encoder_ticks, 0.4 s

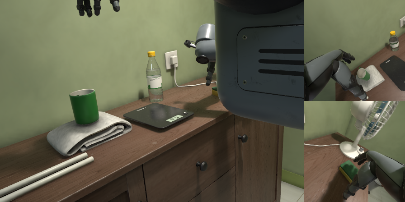R joints 20 55 -25 90 14 -93 113, 584 -516 91, 20 -9 -98, 0 -100 9, 96, tips 17 -9 123, 29 103 124, 6 103 125, -18 103 121. L joints 100 38 -64 76 -110 87 -122, 604 -52 384, 0 0 -100, -100 0 0, 96, tips 17 13 122, 29 -106 123, 6 -107 125, -18 -107 121. Torso joints 664. Camera -27 343 342, 73 -61 -30, -66 -74 -11
2276,2669,1763,3070,2211,990,3328,96,17,-9,123,29,103,124,6,103,125,-18,103,121,3182,2480,1323,2918,791,3039,665,96,17,13,122,29,-106,123,6,-107,125,-18,-107,121,664

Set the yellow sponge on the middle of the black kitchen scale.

2301,2650,1809,2950,2245,1002,3359,96,17,-9,123,29,103,125,6,103,125,-18,103,121,3181,2481,1323,2919,791,3039,665,96,17,13,122,29,-106,123,6,-107,125,-18,-107,121,664
